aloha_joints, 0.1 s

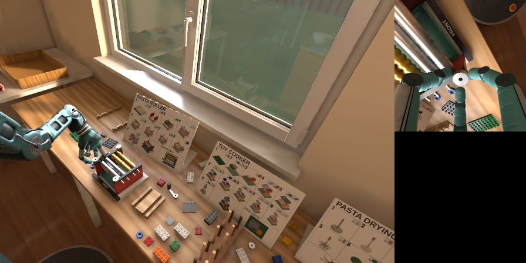R joints -56 17 63 -38 -92 -73, 345 268 133, 0 0 -100, -66 76 0, 32, tips 0 -25 152, 21 12 152, -21 12 153. Torso joints 833. Base. Camera 286 -519 918, 49 59 -64, 82 -56 10
[-0.972, 0.304, 1.101, -0.669, -1.604, -1.267, 0.22, 0.000, -0.025, 0.152, 0.021, 0.012, 0.152, -0.021, 0.012, 0.153, 0.833, 0.000, 0.000, 0.000]

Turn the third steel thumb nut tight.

[-0.974, 0.182, 1.279, -0.696, -1.328, -1.697, 0.22, 0.000, -0.025, 0.152, 0.021, 0.012, 0.152, -0.021, 0.012, 0.153, 0.833, 0.000, 0.000, 0.000]
